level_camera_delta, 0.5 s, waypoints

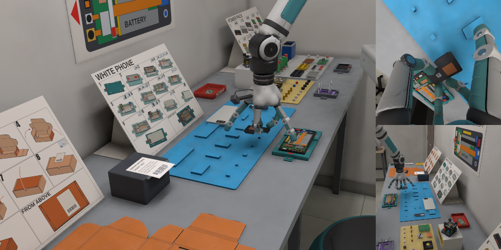R 195 510 1123, 0 100 0, 45 0 89, 32, tips 0 -24 133, 100 -33 139, 14 20 132, -14 20 132, -99 -33 139. Base. Camera 576, -2 39 92, 100 6 0

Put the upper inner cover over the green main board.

R600500477500502499485t500503498i500500500m499497499r501498499l500500500 B500500500
